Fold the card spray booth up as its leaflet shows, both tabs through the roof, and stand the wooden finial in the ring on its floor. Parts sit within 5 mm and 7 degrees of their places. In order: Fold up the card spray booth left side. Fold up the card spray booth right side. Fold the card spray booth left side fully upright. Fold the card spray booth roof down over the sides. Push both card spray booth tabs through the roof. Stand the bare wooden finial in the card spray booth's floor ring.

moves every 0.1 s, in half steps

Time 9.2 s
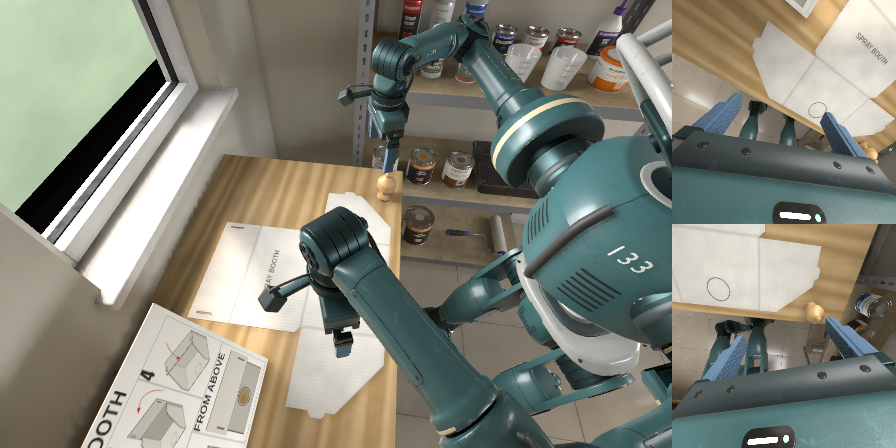C553 R527633397501600500480501598110e577593451 L502633298500600500480500598110e549588242

hold
hold
hold
hold
R500506500 L500506500
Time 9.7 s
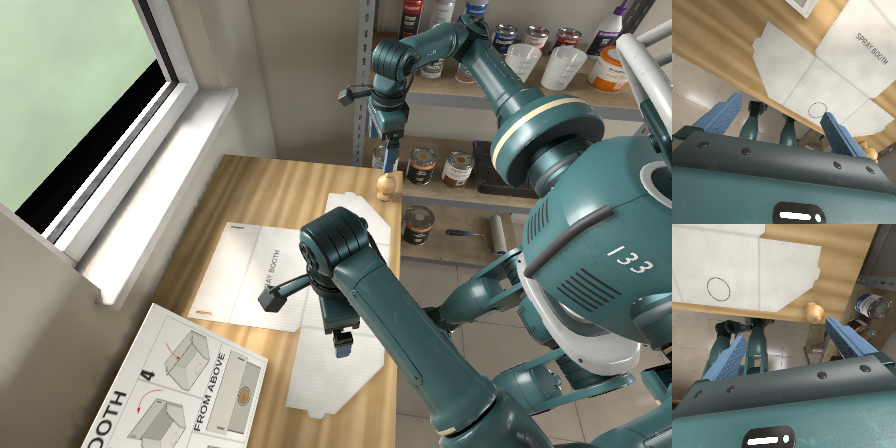C553 R527633397501600500480501598110e577593451 L501633298500600500480500598110e549588242

R500520500e500518500 L500520500e500518500
R500536500e500536500 L500536500e500536500
R500546500e500546500 L500546500e500546500
R500550500e500548500 L500550500e500548500
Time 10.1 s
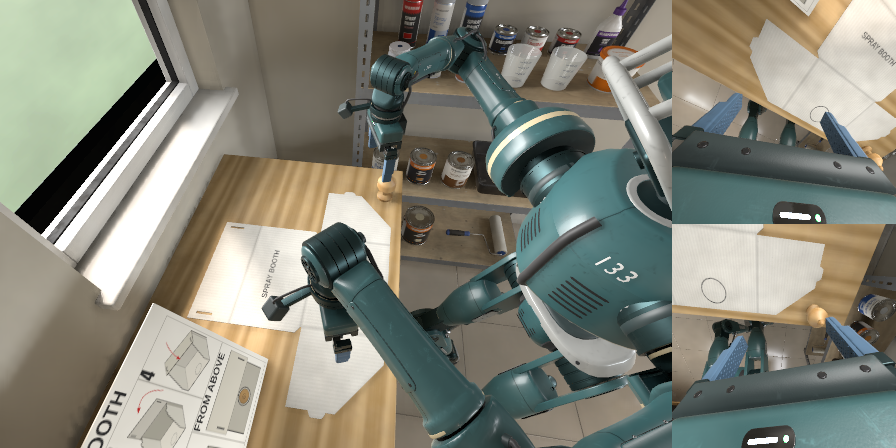C553 R527640397501600500480501598110e577600451 L501640298500600500480500598110e549595242

R500548500e500546500 L500550500e500546500
R500542500e500542500 L500542500e500542500
R500530500e498534499 L500528500e502536501
L500512500
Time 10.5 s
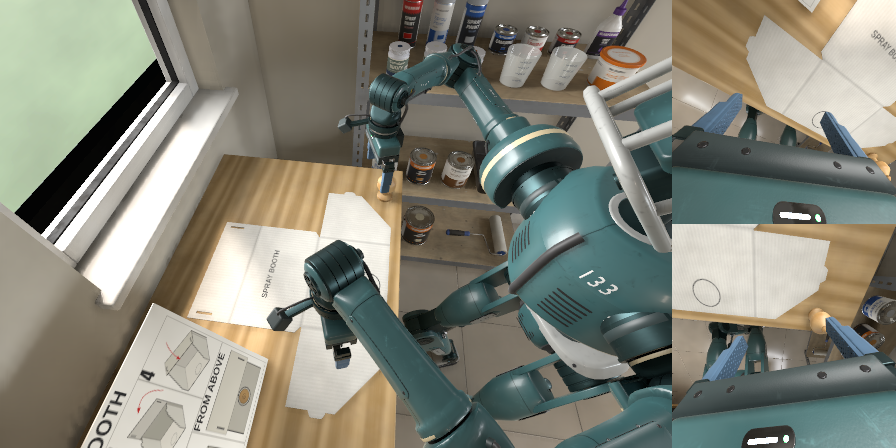C553 R527650397501600500480501598110e577609451 L501650298500600500480500598110e549604242

hold
hold
hold
hold
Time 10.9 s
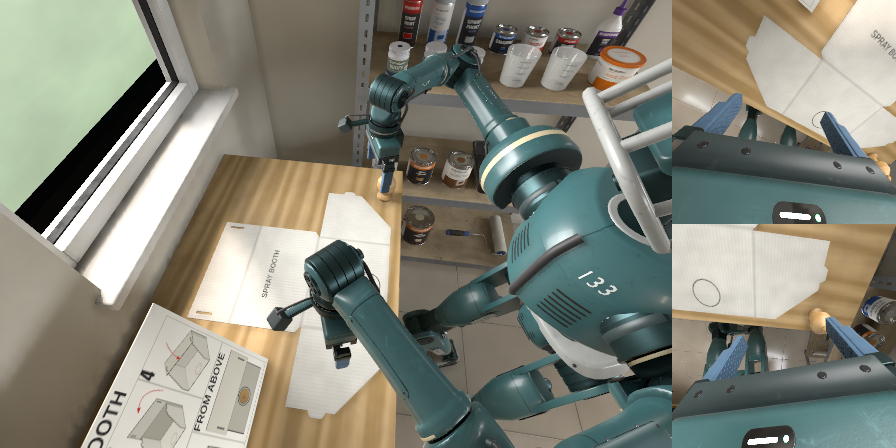C553 R527649397500600500480501598110e577609451 L501650298500600500480500598110e549605242

hold
R497502501
R493502505497504501500
R486502509495508502500
R480504512492510503500
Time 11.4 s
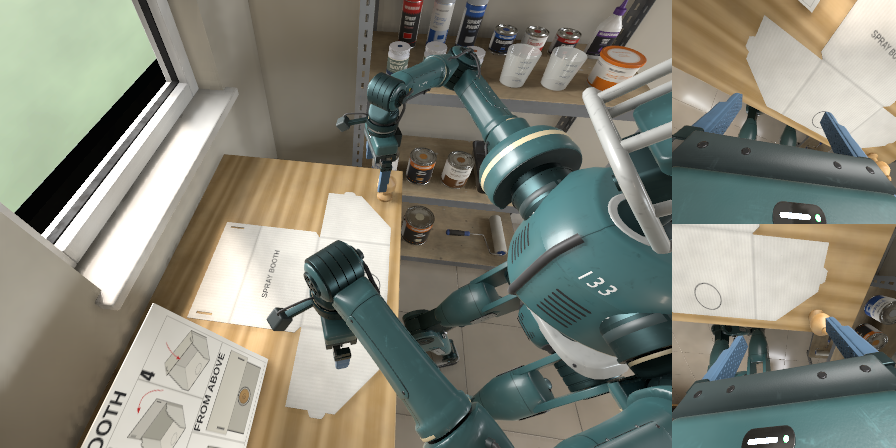C553 R526650397500600498482502598110e577611451 L501650298500600500480500598110e549605242

R475508518491512504500e507520504
R468512522489514503500
R463514523487518504500
R457520527485520503500
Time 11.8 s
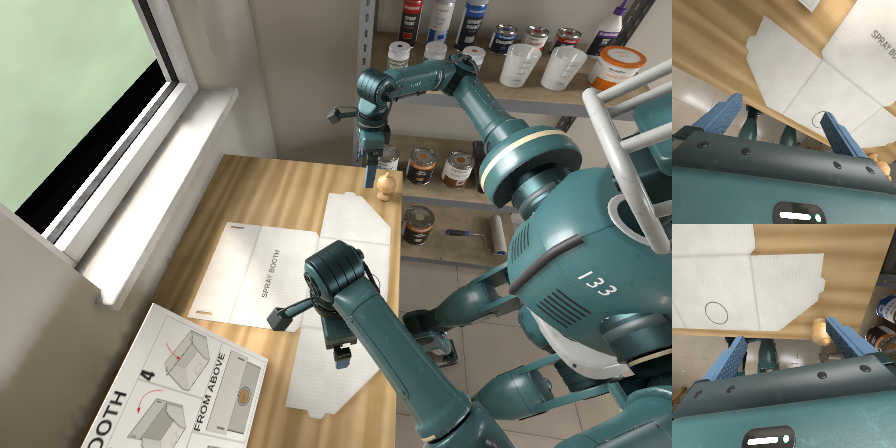C553 R519652402497599489493511599110e578617452 L501650298500600500480500598110e549605242

R452526527483520502500e497544501 Le500502500
R449534525483518502500e492548498
R441540521482518504500e483554493
R439546518483518502500
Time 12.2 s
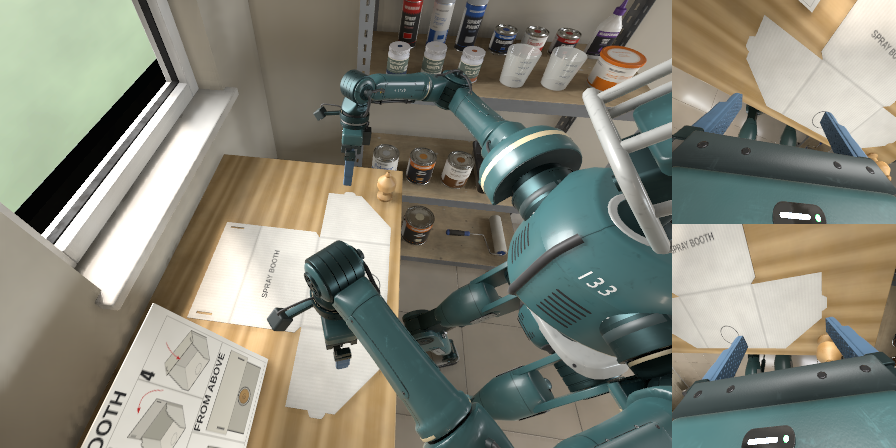C553 R509658407493597478506522597110e576627452 L501650298500600500480500598110e549605242

R438548510486516502500e470550484
R436552502488514501500e461542480
R433556494493512501500e455542474
R430556486496508500500e450538470
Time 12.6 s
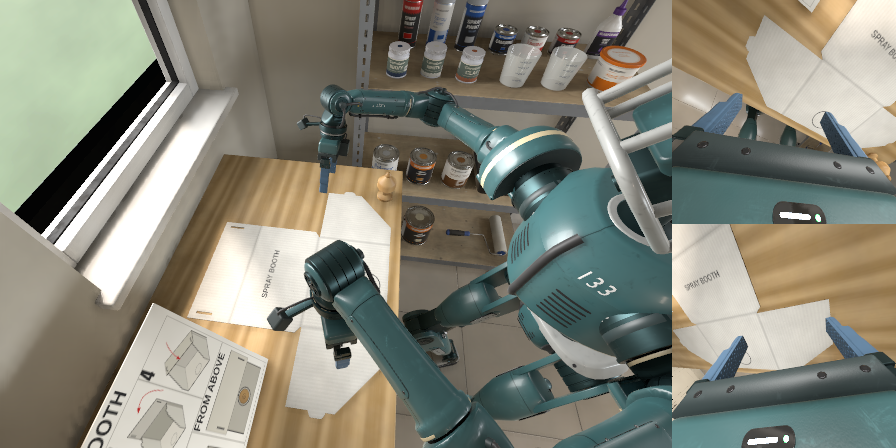C553 R493670408490594469517533593110e568638447 L501650298500600500480500598110e549605242

R431550477e443524466
R431544473502502501500e443516463
R430538470508502502500e440506460
R431530468512500504500e440494460
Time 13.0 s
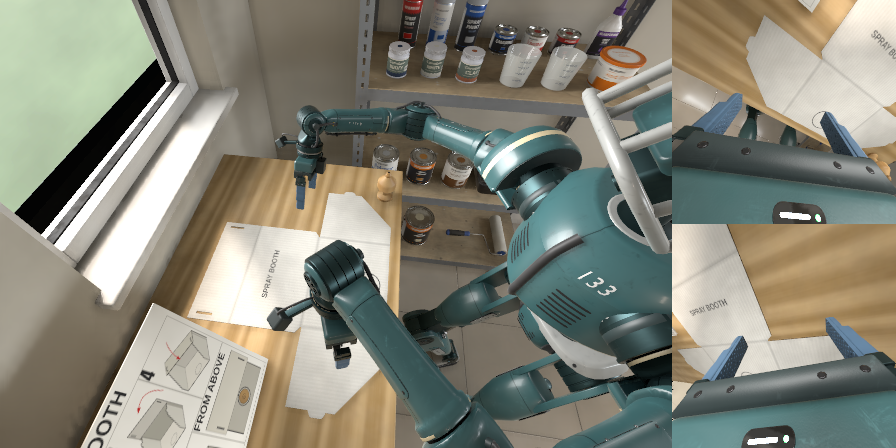C553 R480680403490595469519532593110e555642439 L501650298500600500480500598110e549605242

R433518469513498505500e444492457
R436508476515496506500e446486456
R439500479519496507500e452476459
R442492486520498508500e457470462
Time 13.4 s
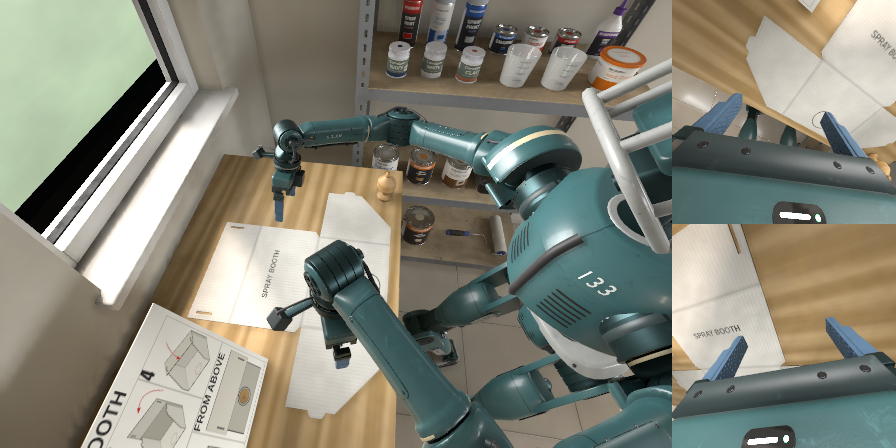C553 R464683396487597481515521597110e542638429 L501650298500600500480500598110e549605242

R448484491519498510500e461468466
R453478496519498510500e468468470
R458476498518498509500e473474470
R463476501516498508500e479474475
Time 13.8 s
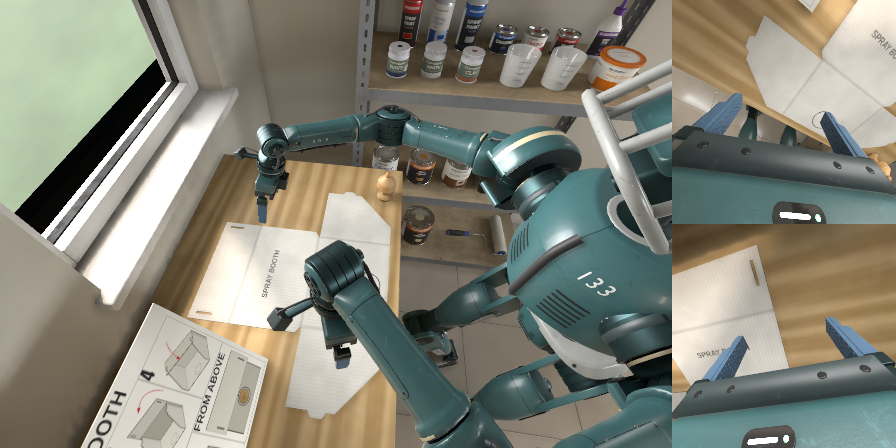C553 R453679395480598495513507599110e535632421 L501650298500600500480500598110e549605242

R471478503512500506500e485476481
R480482503509500505500e488486485
R487488502507500504500e494492490
R495494502e496496495
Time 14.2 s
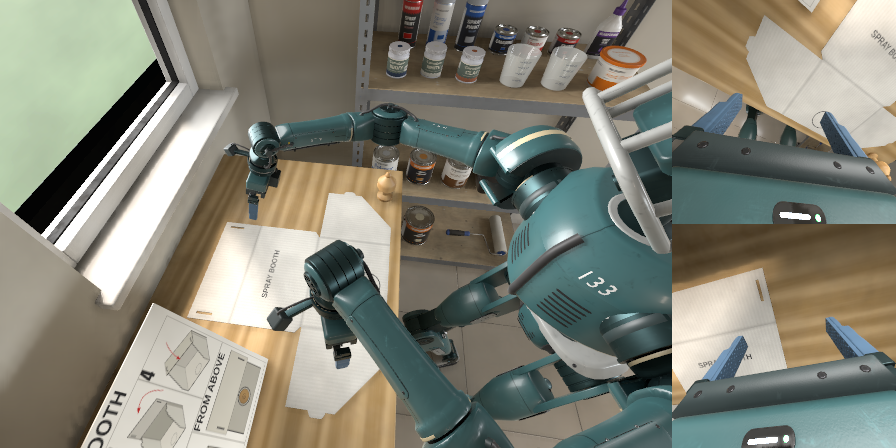C553 R448675396476597503512500599110e532628418 L501650298500600500480500598110e549605242

R498498499e498498499
Re503496504
hold
hold
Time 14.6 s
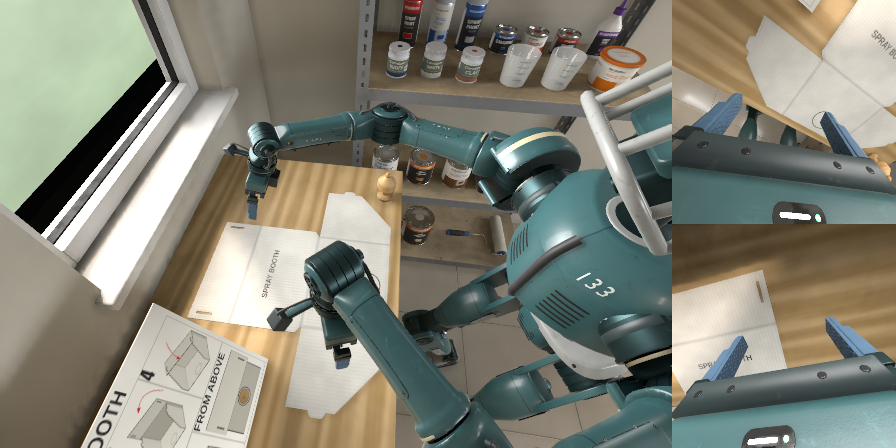C553 R448674396476597503512500599110e532627418 L501650298500600500480500598110e549606242

R500506500500500500460 L502524530500508509500
R501512503500500500460 L502548562501514516500
R500516504500500500460 L500558574499518520500
R500516504500500500460 L498556573501518521500
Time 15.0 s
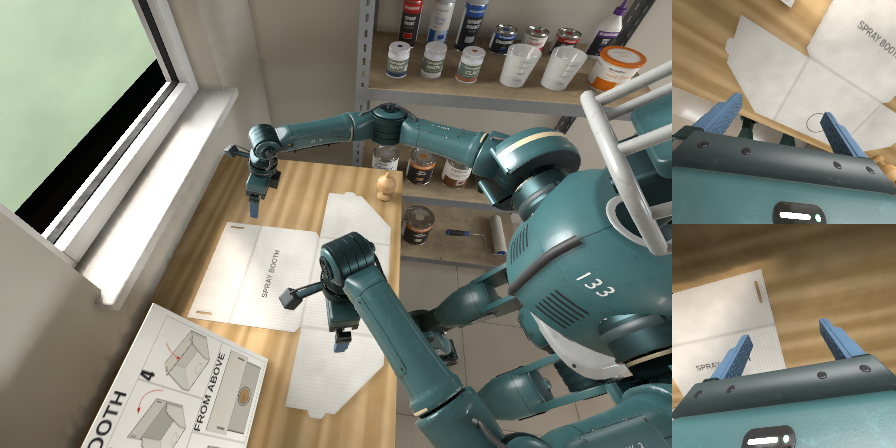C553 R448676396476597503512500599089e532628418 L501658309491600500488499599110e547609246

R501516503500500500460 L494558571501518521500
R501516503500500500460 L491558570501518521500
R501516503500500500460 L485556571500520522500
R501514503500500500460 L479556570501520523500
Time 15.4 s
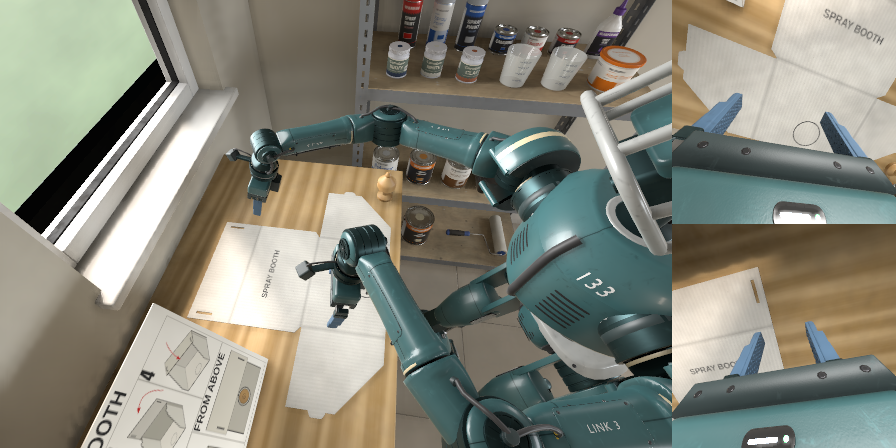C553 R448680396476597503512500599058e533630419 L500669323477597502501498600110e545614255

R501514503500500500460 L475556568501520523500
R500514504500500500460 L472556567502518522500
R500516504500500500465 L466556566501514519500
R501520503 L465556558500510513500
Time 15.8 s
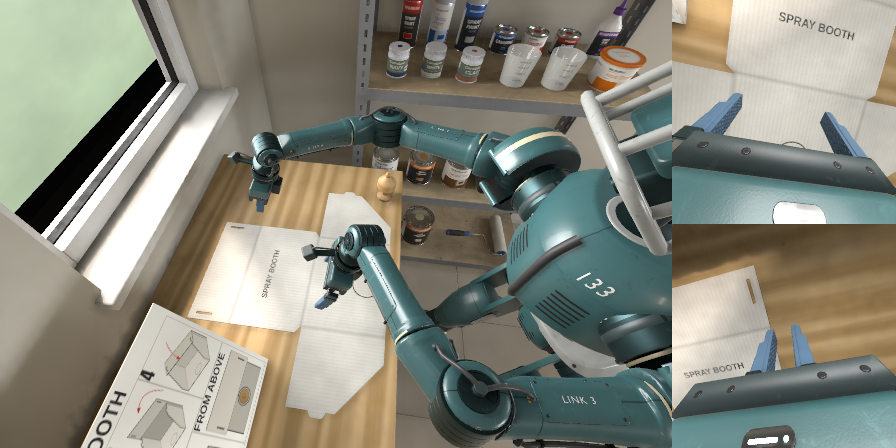C553 R448683397476597503513500599017e533631419 L493683339461592507516499599110e544621267

R502544501 L477554535499506506500
R500568500 L491552509
R500564500 L496546498502500501500
R500544500 L500536500
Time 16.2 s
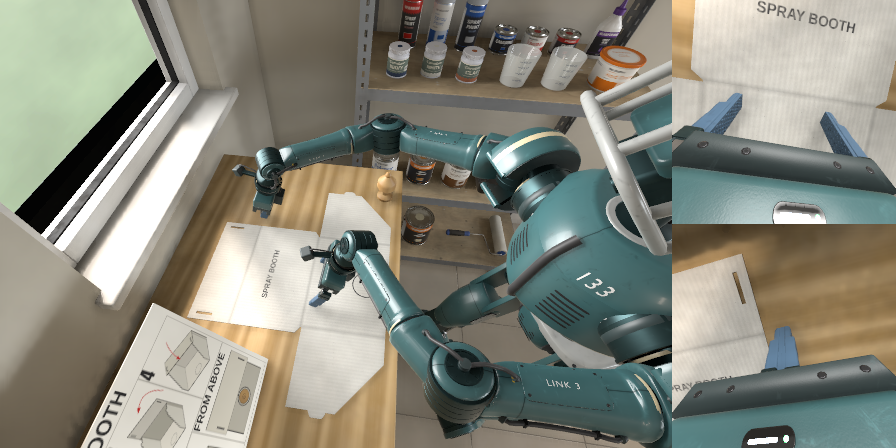C553 R448695397476597503513500599000e533635418 L490695344459591508519500598110e544628273

R500522500 L500518500
hold
hold
R500508482 L500522500
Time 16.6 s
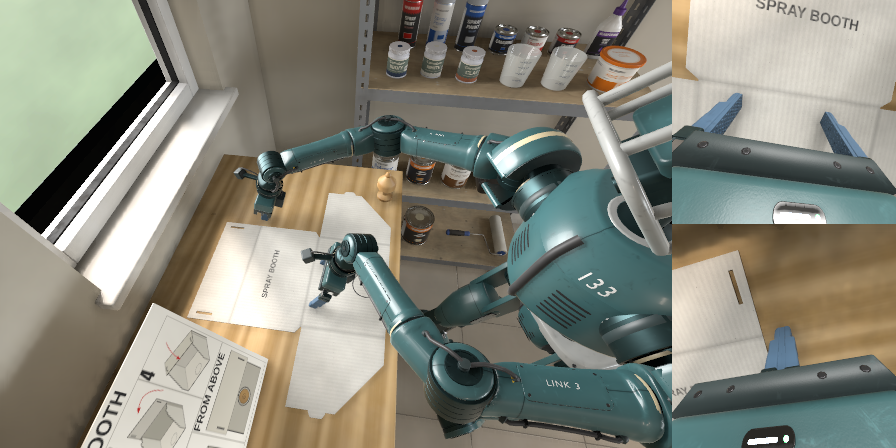C553 R448696397475597503513500599000e533636418 L490696344458590508519500598110e544629274

R497506467 L500534500
R496504460498500499500 L500540500
R493504469 L500544500
R494496486
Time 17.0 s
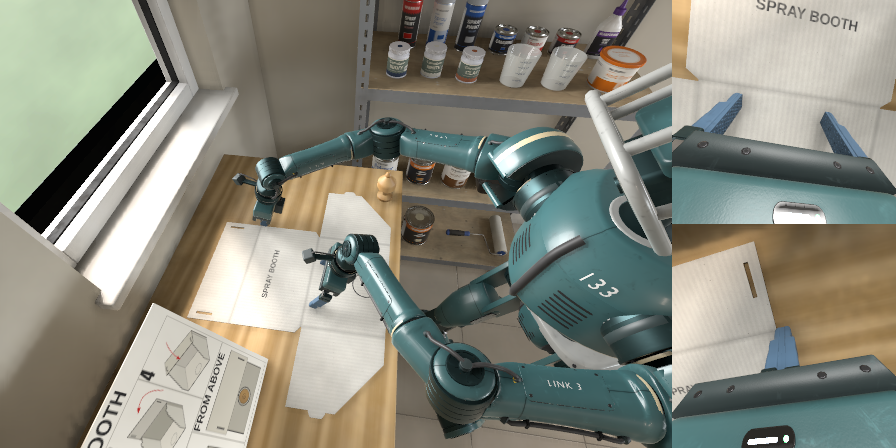C553 R449696392476597504513499599000e532636415 L490696344456590508519500598110e544629274

R495486484
R497470485
R499454484
R507438481
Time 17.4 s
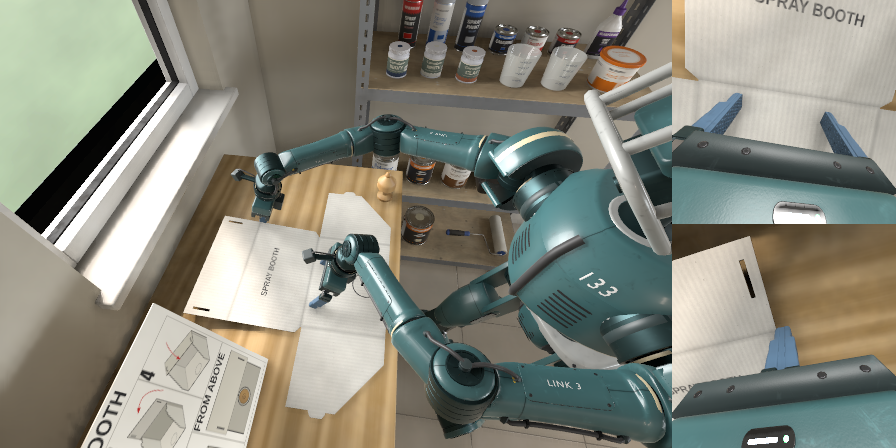C553 R449692392476597505514498599000e532634416 L490696344456590508519500598110e544629273

R515428481
R525424479
R533426476
R540432476
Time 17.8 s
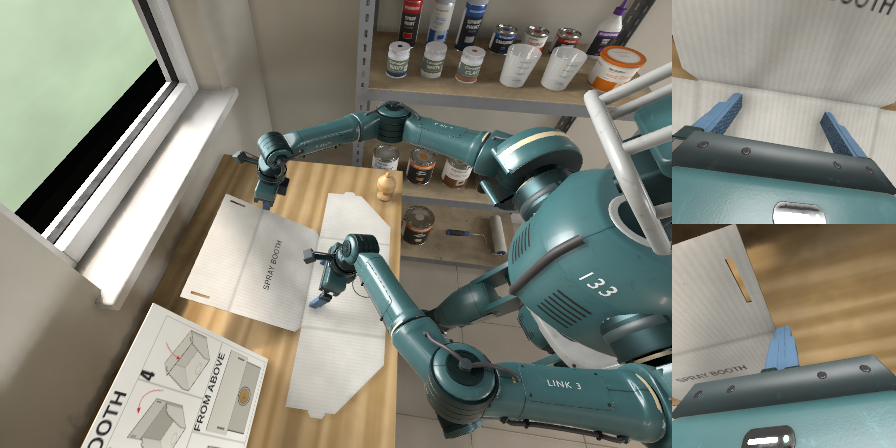C553 R454677391475597505514498599000e535628422 L490696344456590508519500598110e544629273

R547438475
R552446473
R548460473
R501500480
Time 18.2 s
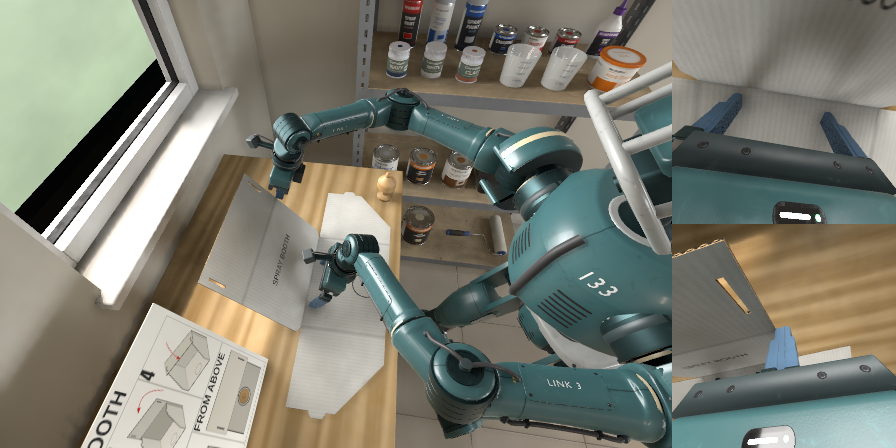C553 R466663390475597506515498599000e540624428 L490696344456590508519500598110e544629273

R448544491
R430572500
R435580507 L502540501
R456576515 L502512501
